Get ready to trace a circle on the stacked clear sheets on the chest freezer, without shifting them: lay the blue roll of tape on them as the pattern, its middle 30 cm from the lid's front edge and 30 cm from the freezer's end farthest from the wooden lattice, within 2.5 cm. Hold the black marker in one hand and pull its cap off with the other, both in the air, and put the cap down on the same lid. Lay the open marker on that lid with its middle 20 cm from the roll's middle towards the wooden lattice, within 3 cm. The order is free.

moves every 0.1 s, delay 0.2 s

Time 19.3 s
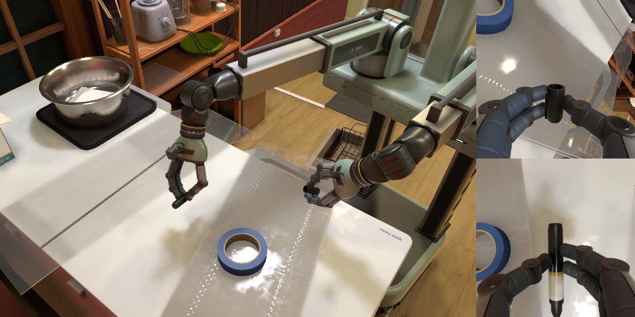C543 R463685421481590460411502546009t500487644i512513646m488514647e494631461 L547685423445575537504458591012t500514644i512485646m488486646e598639418

R487518500513493520500 L540514481485511506500
R489520500513493520500t500524488m500474486 L539516482485511506500
R490521500512493519500 L537519482485511505500
R493521499511493518500 L533522484487511505500
R495521500510494516500 L527523487488510504500
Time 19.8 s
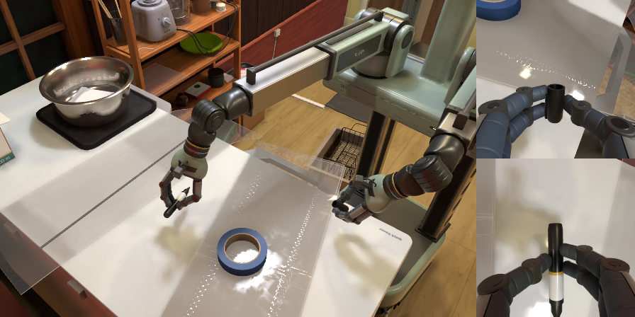C543 R456693421459587474411468534009t500487645i512512646m488513647e500640454 L564692415444577530522480595012t500514644i512485646m488486646e613643417

R498519500508495513500 L519523491491507504500
R499517500506497509500 L513521495493505503500
R499513500503498505500 L507516497
R500510500 L503511499
hold
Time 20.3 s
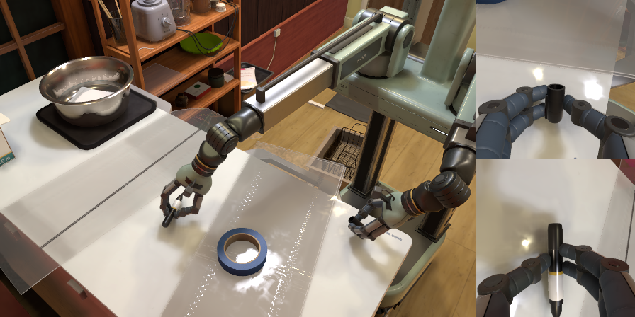C543 R455701421445581480417450523009t500487645i512512646m488513646e506650451 L572702411443578526533493594012t500514644i512485646m488486646e621651416

R500502501 L500502500
hold
R500500500t500519491i500483492m500480490 Lt500480491i500517493m500517493
Rt500507498i500494498m500493498 Lt500493497i500506498m500506498
Rt500499500i500501500m500501500 Lt500501500i500499500m500499500
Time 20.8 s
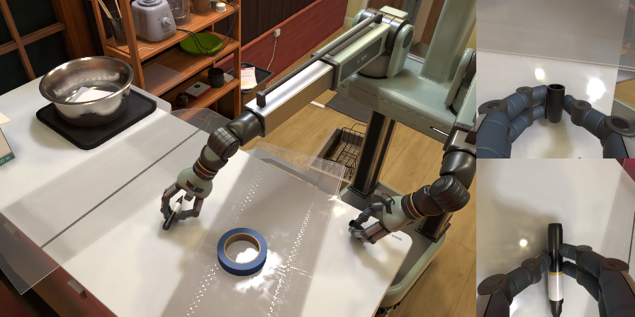C543 R455703421445581480417449523009t500487645i512512646m488513646e506651451 L572703411443578525533494594012t500515644i512485646m488486646e621652416

Rt500497500i500503500m500503500 Lt500503500i500497500m500497500
Rt500496500i500505500m500505500 Lt500504500i500495500m500495500
Rt500494500i500508500m500506500 Lt500506500i500494500m500493500
Ri500506500
Rt500497500i500503500m500502500 Lm500497500
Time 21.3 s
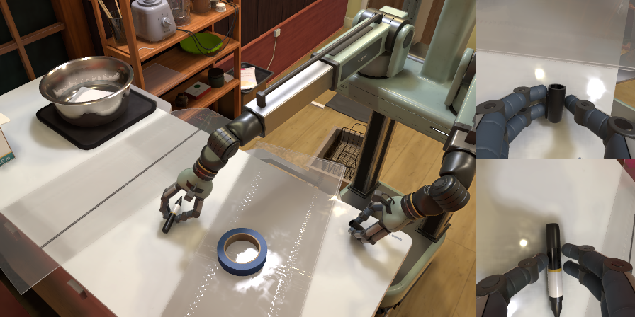C543 R455703421445581480417449523019t500481645i512517647m488518647e506651451 L572703411443578525533494594022t500520645i512481646m488481646e621652416

hold
hold
hold
hold
hold
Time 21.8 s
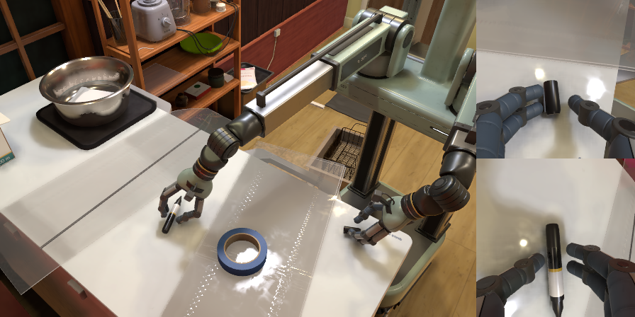C543 R455703421445581480417449523025t500478646i512520647m488520647e506651451 L572703411443578525533494594029t500523645i512478646m488478646e621652416

hold
hold
hold
hold
hold
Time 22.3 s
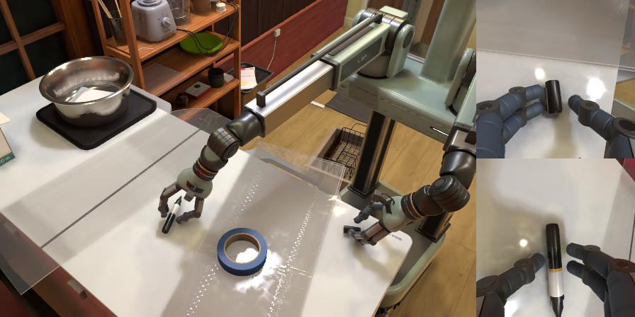C543 R455703421445581480417449523025t500478646i512520647m488520647e506651451 L572703411443578525533494594029t500523645i512478646m488478646e621652416

hold
hold
hold
R499499501
hold
R498499501
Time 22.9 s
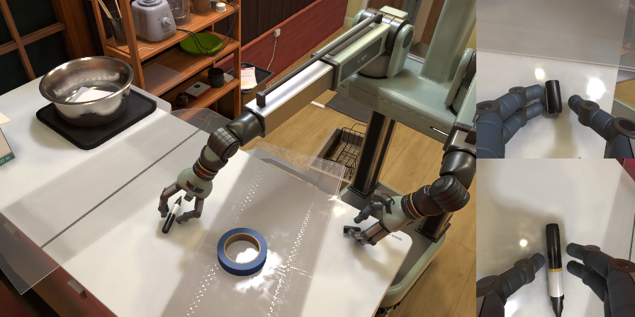C543 R455703421445581480417449523025t500478646i512520647m488520647e506651451 L572703411443578525533494594029t500523645i512478646m488478646e621652416

R498499501
R497499501
R497498501
hold
R498499501
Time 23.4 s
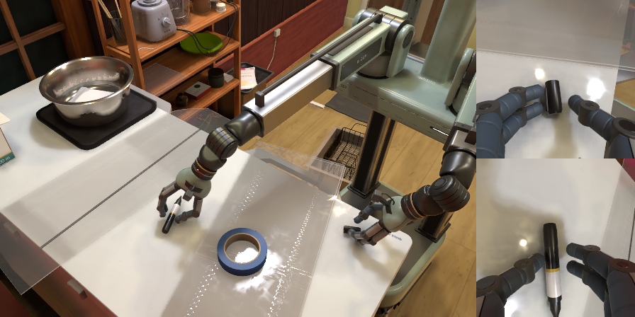C543 R453703422445581480417449523025t500478646i512520647m488520647e505651451 L572703411443578525533494594029t500523645i512478646m488478646e621652416

R498499500
hold
hold
hold
hold
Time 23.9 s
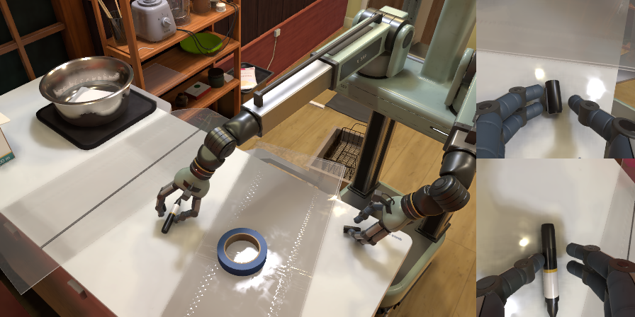C543 R453703422445581480417449523025t500478646i512520647m488520647e504651451 L572703411443578525533494594029t500523645i512478646m488478646e621652416

R500499501 L501494501
R499499501 L501487502t500507500i500493500m500493500
R499498501 L503476503t500513500i500487500m500487500
R499496501t500494500i500506500m500506500 L505467505
R500490501t500485500i500515500m500515500 L508461506
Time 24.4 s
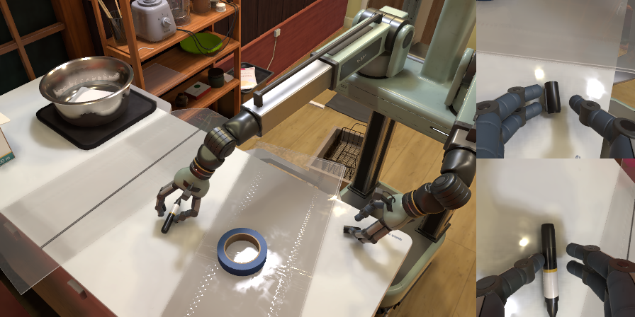C543 R453703422445581480417449523025t500478646i512520647m488520647e504651452 L572700411443578525533494594040t500529645i512472646m488472646e621649417

R501482502 L509460507
R504471504 L508467507
R507463505 L506476505
R508461506 L503486503
R508463506
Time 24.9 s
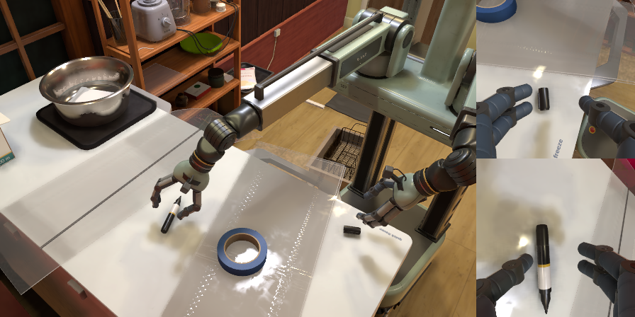C543 R453694423445581480417449523054t500464646i512535647m488535647e505644453 L576685414443578525533494594054t500536645i512465646m488465646e624638420

R507471505 L500497501
R505481504
R502489502
L500499500
hold
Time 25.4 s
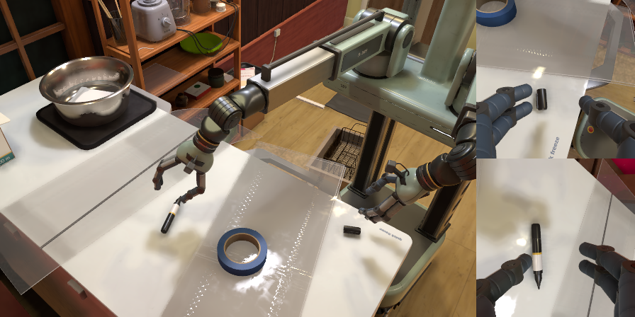C543 R456683425445581480417449523055t500464646i512535647m488535647e508634455 L576684414443578525533494594054t500536645i512465646m488465646e624636420

hold
hold
hold
hold
hold
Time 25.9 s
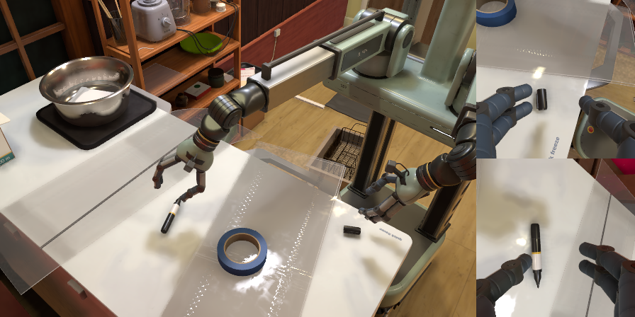C543 R456683425445581480417449523055t500464646i512535647m488535647e508634455 L576684414443578525533494594054t500536645i512465646m488465646e624636420

hold
hold
hold
hold
hold
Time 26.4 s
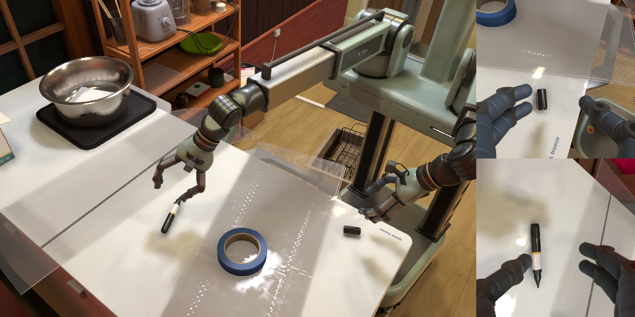C543 R456683425445581480417449523055t500464646i512535647m488535647e508634455 L576684414443578525533494594054t500536645i512465646m488465646e624636420

done
